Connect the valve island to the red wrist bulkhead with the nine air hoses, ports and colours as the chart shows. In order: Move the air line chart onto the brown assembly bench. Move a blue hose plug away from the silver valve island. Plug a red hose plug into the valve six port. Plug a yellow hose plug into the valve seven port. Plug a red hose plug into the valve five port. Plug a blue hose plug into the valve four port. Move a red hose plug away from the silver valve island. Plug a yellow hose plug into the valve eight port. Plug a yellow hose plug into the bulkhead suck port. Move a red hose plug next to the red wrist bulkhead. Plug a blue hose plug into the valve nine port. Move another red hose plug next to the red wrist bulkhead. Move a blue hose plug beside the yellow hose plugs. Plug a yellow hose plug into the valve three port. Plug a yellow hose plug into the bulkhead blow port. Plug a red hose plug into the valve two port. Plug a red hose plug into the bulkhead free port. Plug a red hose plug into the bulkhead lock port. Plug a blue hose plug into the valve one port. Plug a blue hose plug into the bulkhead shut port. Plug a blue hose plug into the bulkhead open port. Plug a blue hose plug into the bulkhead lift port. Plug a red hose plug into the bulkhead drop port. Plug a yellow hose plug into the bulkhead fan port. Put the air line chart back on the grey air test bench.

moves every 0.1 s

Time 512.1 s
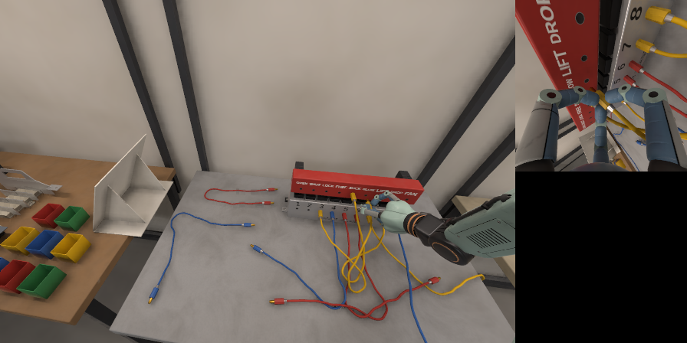C542 R589636358478553582448565444012t500488630i514507632m487507631e575529271

hold
Rm510499495
Ri487497490
Rt500500501
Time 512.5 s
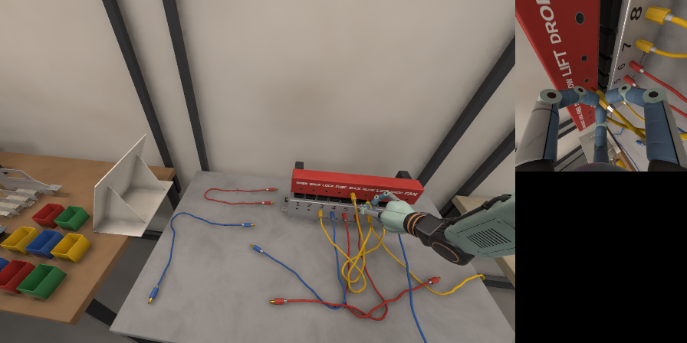C542 R589636358479553582448565444012t500488630i514507632m487507631e575529271

hold
Rt500499501i487497491
R501500503
R503500506m509500495
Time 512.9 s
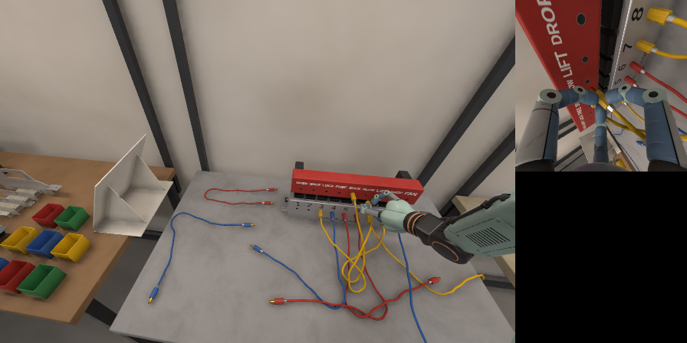C542 R589636359479553582448565444012t500488631i514507632m487507631e575529272

R504501507i488497491
R503501507m510499495
R500501506i486497490m511499495
R498501505t500501500
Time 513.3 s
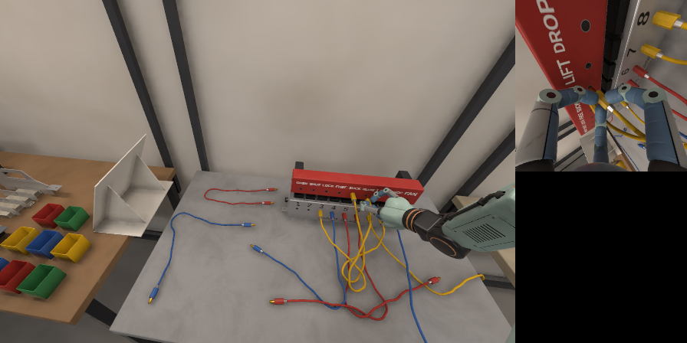C542 R590637362478553582448565444013t500487631i514507632m487507632e576530273

R497501504m511498494
R497501503i487497490
R498501503i487497491m510499495
R499501503
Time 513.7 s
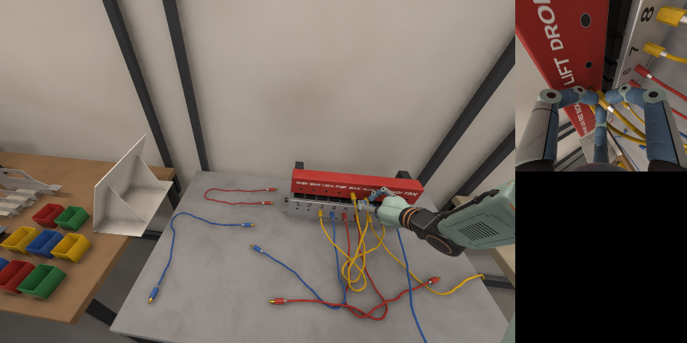C542 R589637364479553582448565444013t500488631i514507632m487507632e575531274

R499500503m511498494
R500500504i486496490m512498493
Ri486496489
Rt500501500m513497492
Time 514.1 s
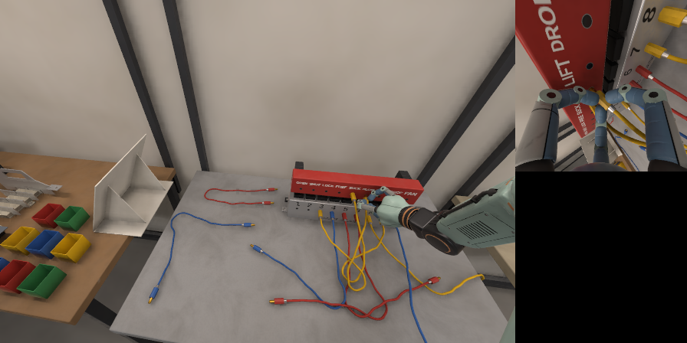C542 R589637364479553582448565444013t500488630i514508632m486508632e575531275

hold
Ri485495489
hold
Rm514497492
Rt500503499i483494486m516495489
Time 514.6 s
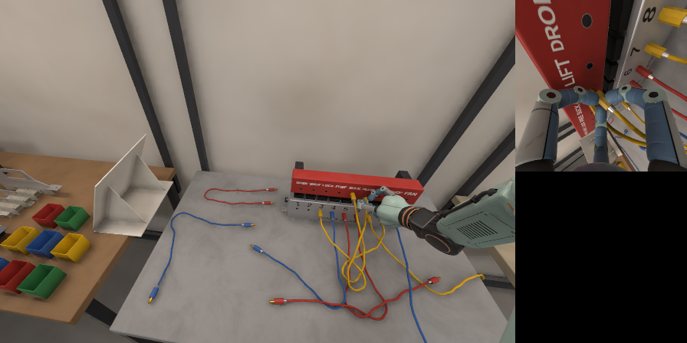C542 R589637364479553582448565444013t500488630i514508632m486508632e575531275

R500500503t500507496i478491481m521492484
R500500503501500500500t500508496i478491480m522492483
R500498503506504499500t500507497
R500496502512508499500t500503500
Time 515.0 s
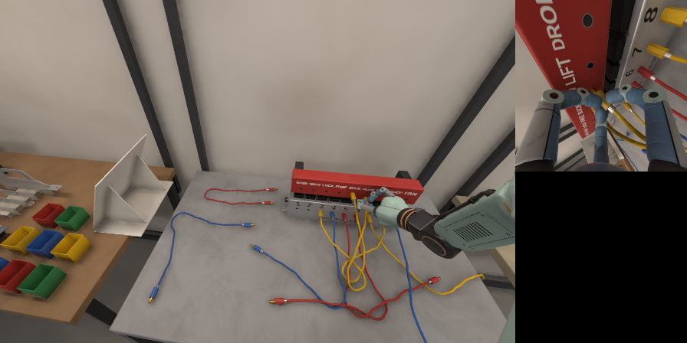C542 R589637364482548586446568450010t500493627i514508632m486508632e575531275

R501495502515509498500t500501502i479492482m521493484
R502496502514509497500t500499503m520494485
R503498503508506498500i480493484m520495486
R503499505t500498502i481493485m519496487
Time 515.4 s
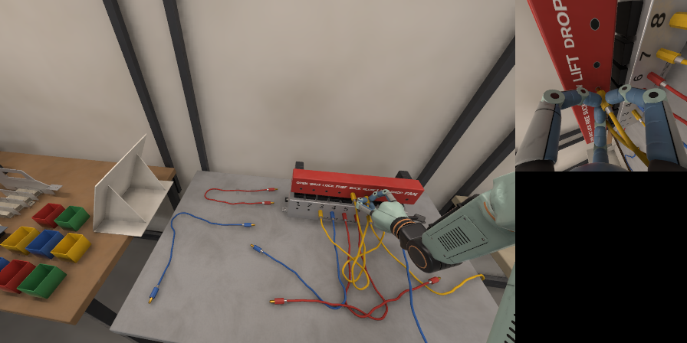C542 R590635365492536593445576466010t500492630i514508631m486506632e575533278

R502499507t500498501i482494486m518498488
R502499507t500502496i487493491m514494490
R501499505501500500500i488493492m513494492
Rt500502497
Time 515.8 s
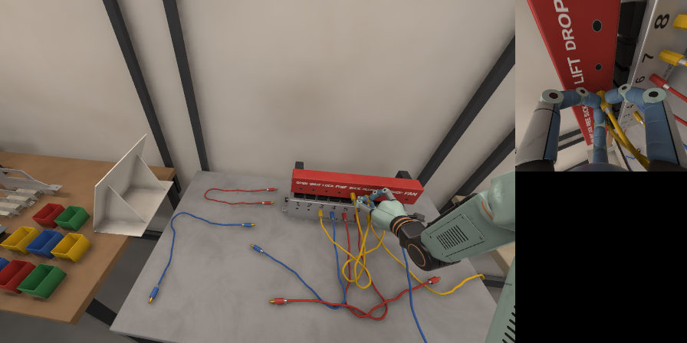C542 R590635366492535593445576467010t500492628i514507631m486505631e575534279

Rt500503498i485493490m515494490
Rt500504497i483492488m517494488
hold
Ri483492487
Rt500503498i486494491m514495491
R500499503t500501499i495498497m505498497
R500499502t500499500i501500500m499500500
Rt500496500i503502500m497502500
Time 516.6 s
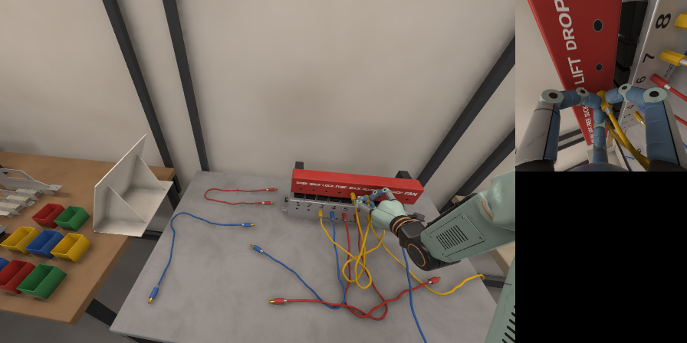C542 R590635366492535593445576467011t500491628i515507631m485505631e575534278

Rt500494501i504503500m495503500
R500500501t500490503i507505501m494505501
R500500501t500490503i505504501m497504501
Rt500492503i502502501
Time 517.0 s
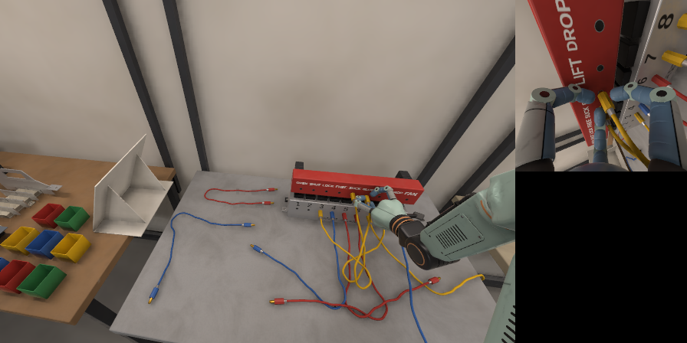C542 R590635366492535593445576467028t500480630i521511632m480510632e575534279

Rt500496502m500502501
hold
Rt500499501
Rt500498501
hold
R499500499t500504501i496498500m504498500
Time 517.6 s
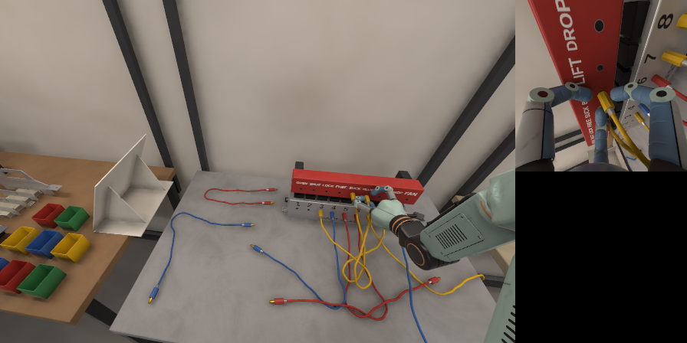C542 R590635366493535594445576467029t500477632i520511632m481511632e575534279

R496503490
R492506482t500505500i496498500m504498500
R494504486t500504500i496498500m504498500
Rt500504500i496498500m504498500
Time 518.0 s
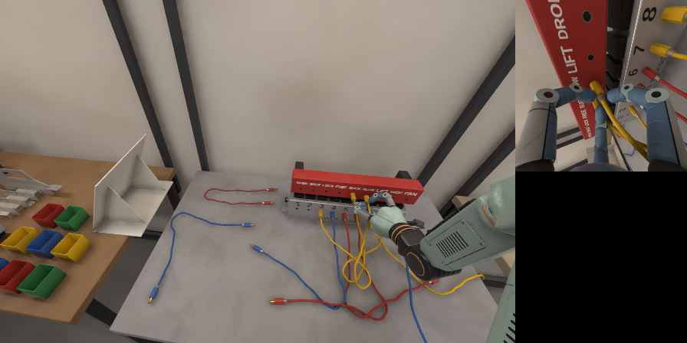C542 R588636361493535594445576467018t500483633i515509632m485508633e575534278

R500501500t500504500i496498500m504498500
Rt500499500i496498500m504498500
R502499502i496498500m504498500
R503498504i496497500m504498500
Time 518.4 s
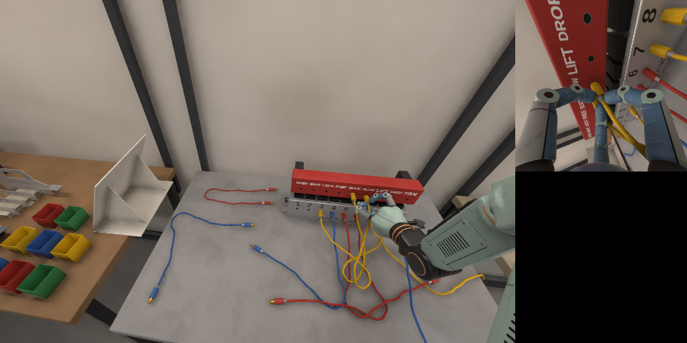C542 R588636362492535593444576467012t500483633i511507633m490506633e575534278

R503499507i500499500m504497500
R502500511t500504498i496497497m505497497
R501501513i495496497m505497496
R500501511t500504498i494497497
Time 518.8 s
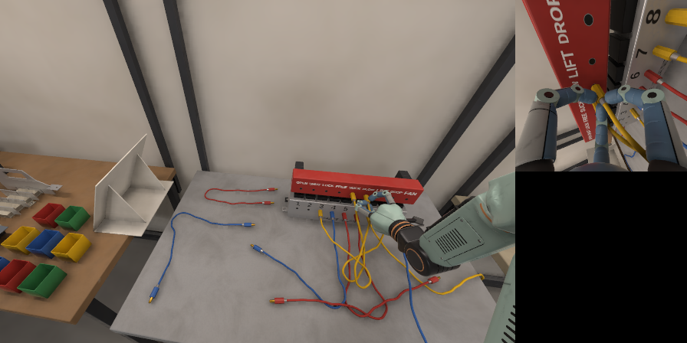C542 R589637364492535593444576467012t500485632i512508632m491507632e576534279

R500500510
R500498510
R501497510
R502496509
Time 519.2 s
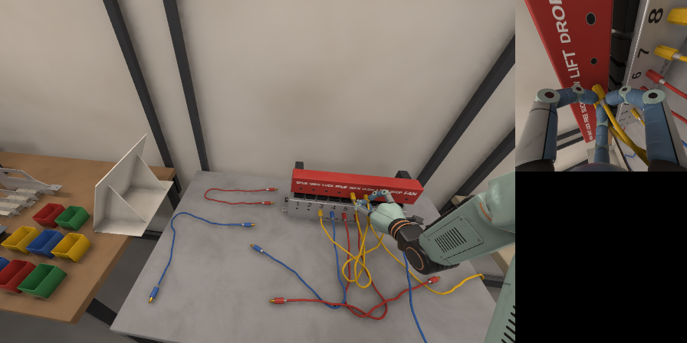C542 R589636364492535593444576467012t500486632i512509631m490507631e575534279

R504496508
R505497508
R505500508
R504502507
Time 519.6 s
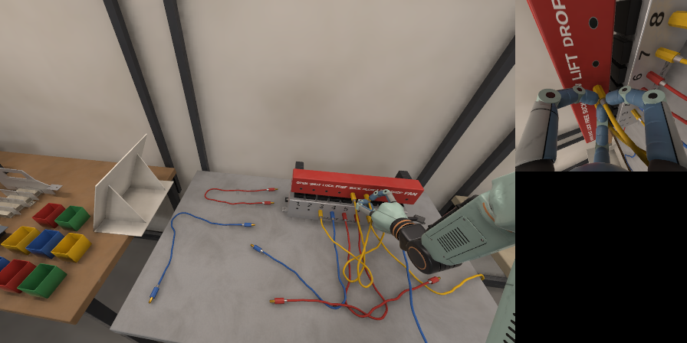C542 R590636364492535593445576467011t500487631i512509632m490508632e576534279

R502503507
R500503507
R500501506
R500499505
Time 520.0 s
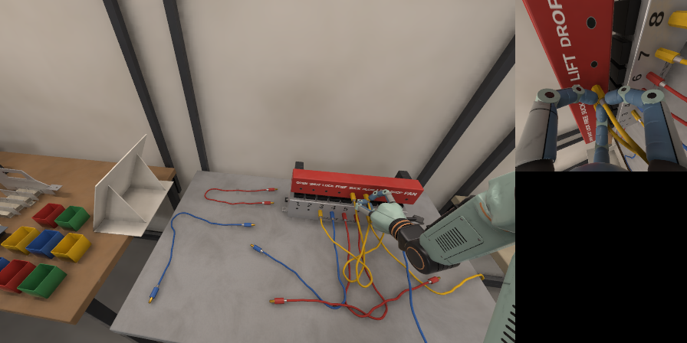C542 R589636365492535593445576467011t500486631i512508632m490507632e576534279

R500499502
R499500499
R499500496
R499500495
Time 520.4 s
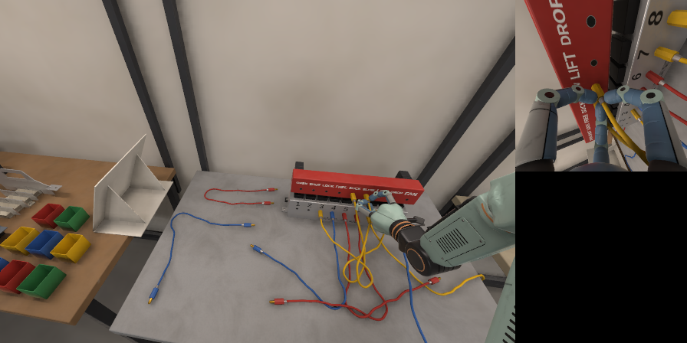C542 R589636363492535593444576467011t500485632i512507633m490506633e575534278

R499500496t500503498i493497495m506497496
hold
Rt500505497i493496495m507496495
Ri492495494
Rt500506497m508495494
Ri491495494m509495494
Ri491495493
Rt500503498i495497496m504498496
Rt500496500i503502499m495503499
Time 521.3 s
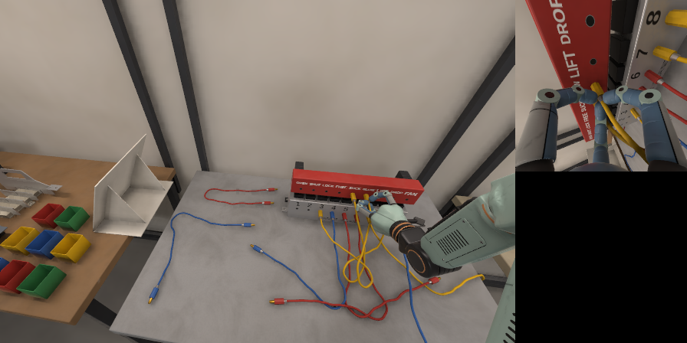C542 R589636363493535594444576467008t500486632i510506632m492504632e575534278

Rt500492501i509505500m489507500
Rt500491502i510506500m488507501
Rt500495501m492505502
Rt500498500i503502501
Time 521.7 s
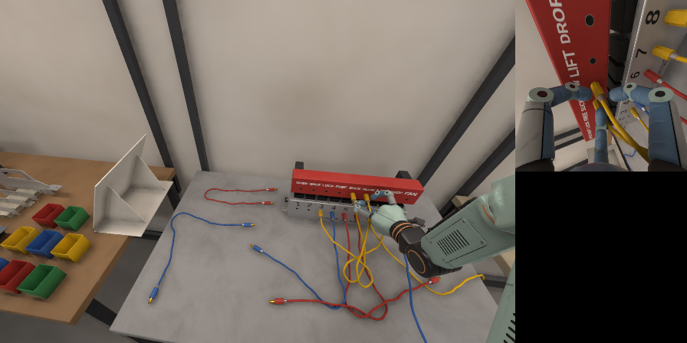C542 R589636362492535593445576467029t500477633i520511632m480511633e575534278

Ri501501500m499501500
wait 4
R500500499
R499500493
R498500486
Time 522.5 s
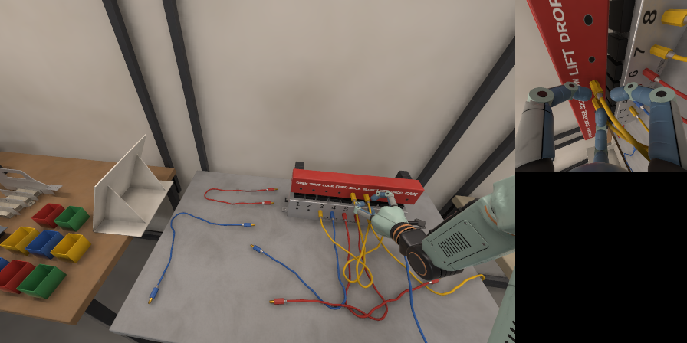C542 R588636360492535593445576467031t500477633i520512632m480512632e575533277

R498499478
R499497471
R503492467
R507486466
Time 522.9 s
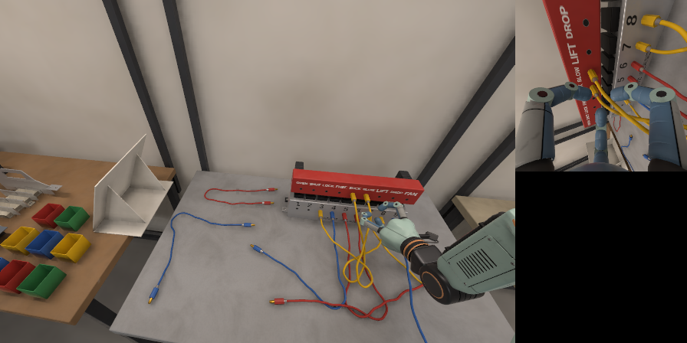C542 R588634349493535593445577467031t500477633i520512632m480512632e576530272

R510482471
R511482479
R507489489
R502496496
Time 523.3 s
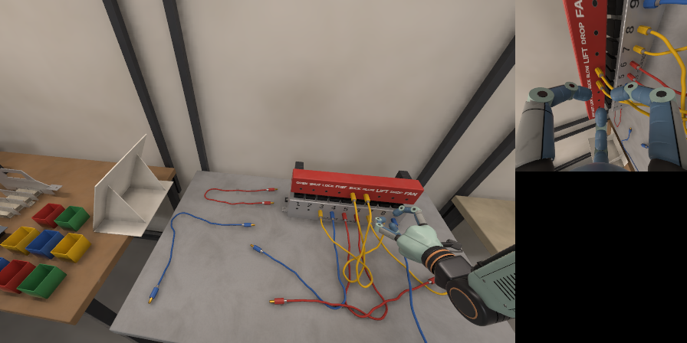C542 R592628340492535593445576467031t500477633i520512632m480512632e575524263

hold
hold
R501488498t500501500
R502476496499501500500t500503498i497498498m503498498
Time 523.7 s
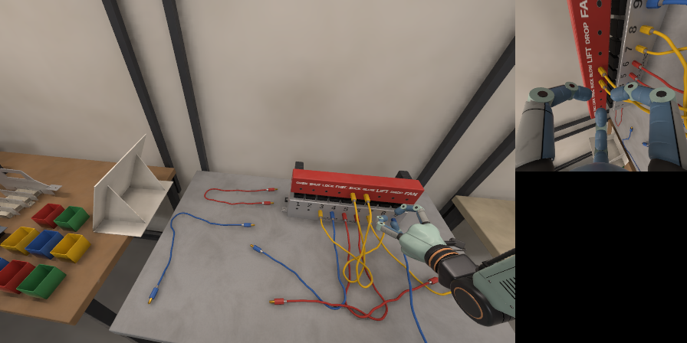C542 R592624339493535593444576467030t500477633i520512632m480512632e573523260

R499469496494504498500t500501500i500499500m500499500
R493467499489508497500t500502499i497498499m503498499
R485473503486509498500t500499501i500500501m500500501
R479482506485510500500
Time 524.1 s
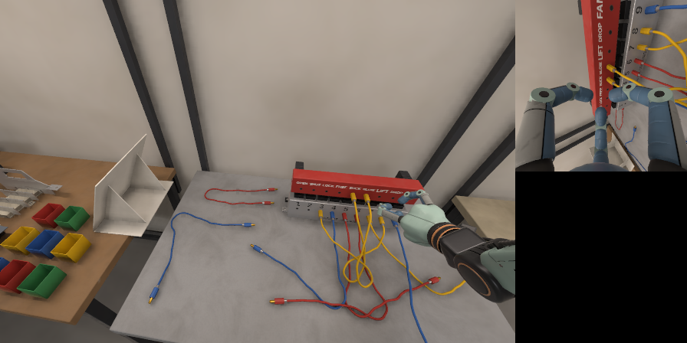C542 R588612339504550587442572461026t500479632i518510632m482510632e557514243

R478490508484511502500m499501501
R478494508484511502500
R479496508485513502500
R477498508484515502500
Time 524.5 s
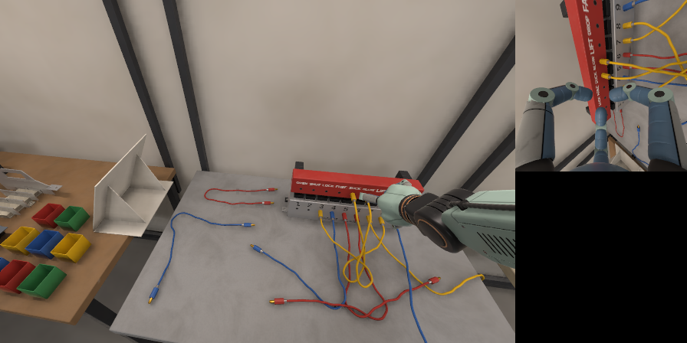C542 R579610342517569571432560458028t500478633i519511632m481511633e550512234

R477500509484516501500
R478501510485517499500
R479502510486519498500
R478501510486521497500
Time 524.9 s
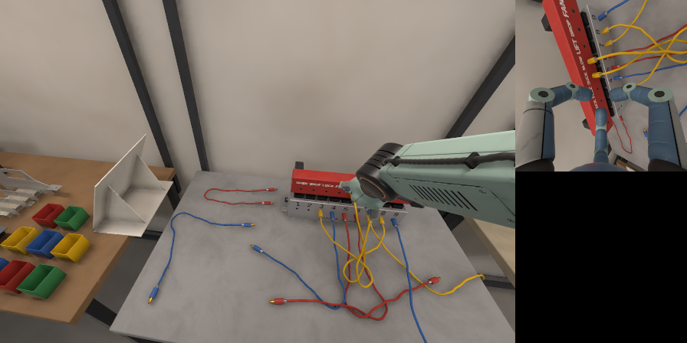C542 R570610346534581547422552467028t500478633i519511632m481511633e550513241

R477501510487522495500
R476502510488523493500
R475502510490523492500
R475502511492522491500
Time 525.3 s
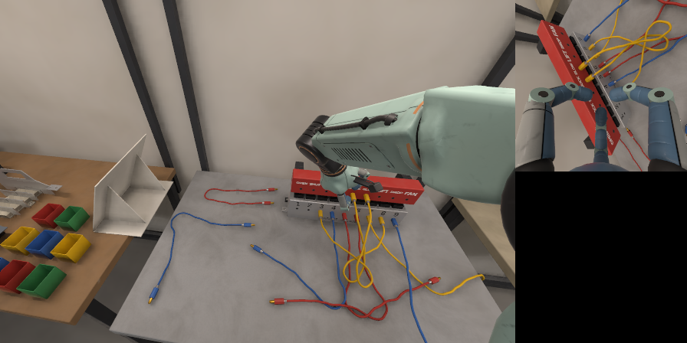C542 R559610349554582518419557486028t500478633i519511632m481511633e544519260

R478502509494518492500
R482502507496513493500
R490501504498507496500
hold
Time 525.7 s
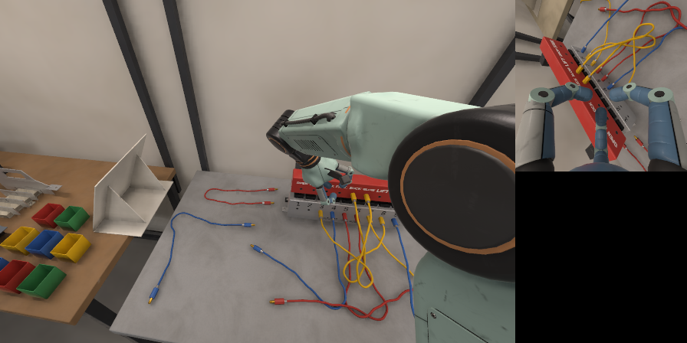C542 R553610352563578504422563496028t500478633i519511632m481511633e537526273

hold
R500500500500500500500
hold
B500501500
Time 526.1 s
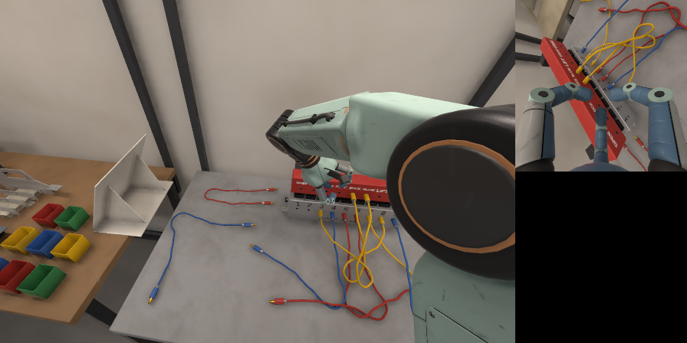C542 R553610352563578504422563496028t500478633i519511632m481511633e537527274

B500504500
B500508500
B499513500
B499517500
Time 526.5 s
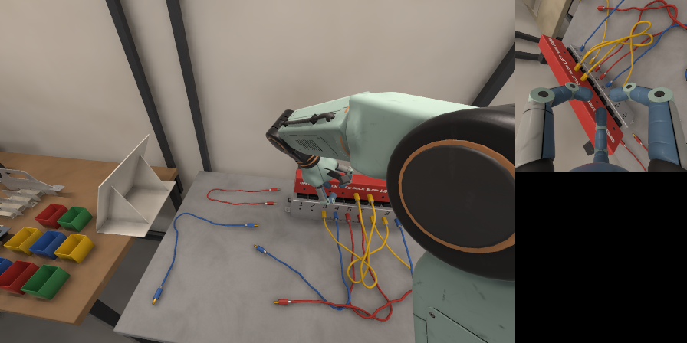C542 R553611352562578504422563496028t500478633i519511632m481511633e537527274

R499500500 B499520500
B499523500
B499526500
B499530500
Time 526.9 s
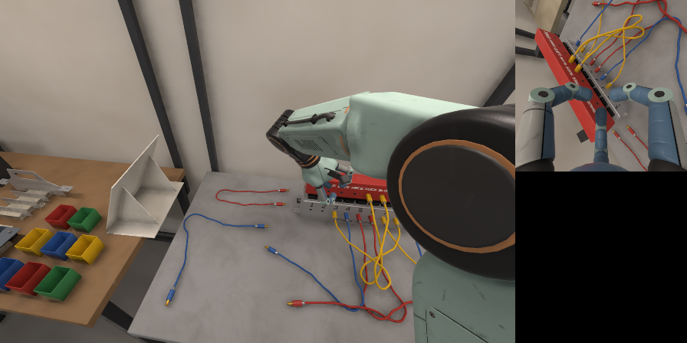C542 R553611352562578504422563496028t500478633i519511632m481511633e538527274

B499532499
B499534499
B499535500
B499537500
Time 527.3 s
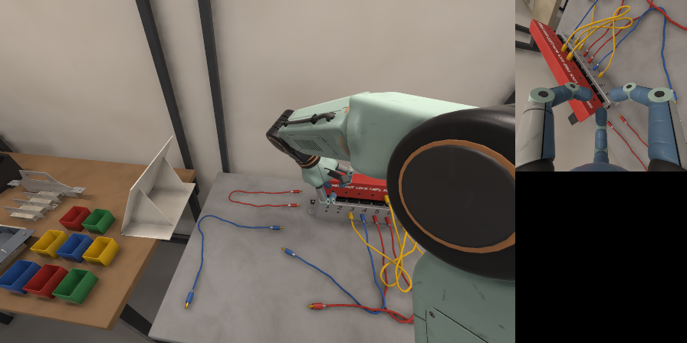C542 R553611352562578504422563496028t500478633i519511632m481511633e537527274

B499537500
B499538500
B498537500
B498536499
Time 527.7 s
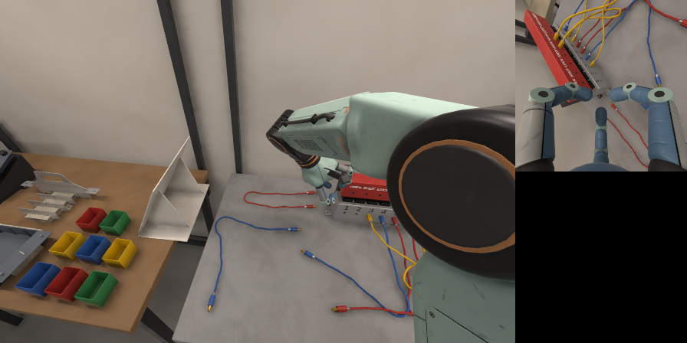C542 R553611352563578504422563496028t500478633i519511632m481511633e539527273

B499534499
B499533500
B499531500
B499529500
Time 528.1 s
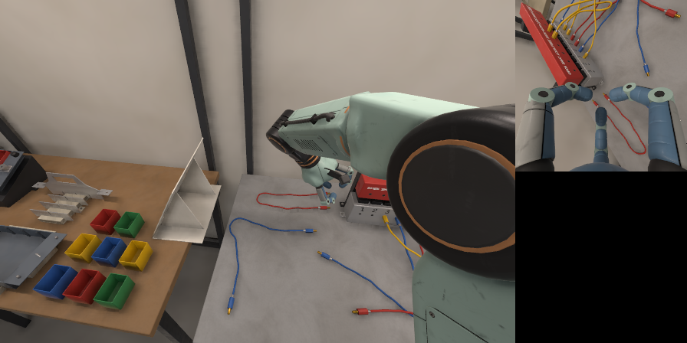C542 R553611352563578504422563496028t500478633i519511632m481511633e539527273

B499526500
B499522500
B499518500
B500515500
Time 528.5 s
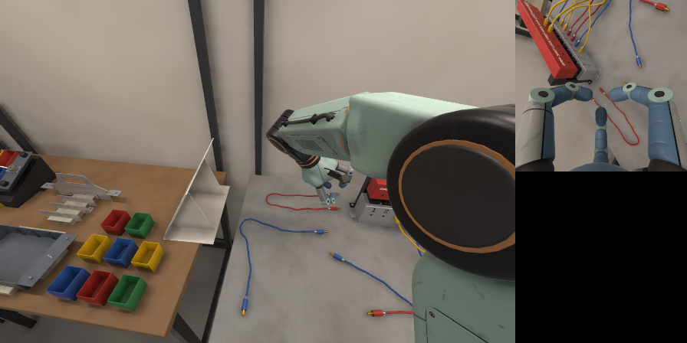C542 R553611352563578504422563496028t500478633i519511632m481511633e538527274

B500511500
B500507500
hold
hold
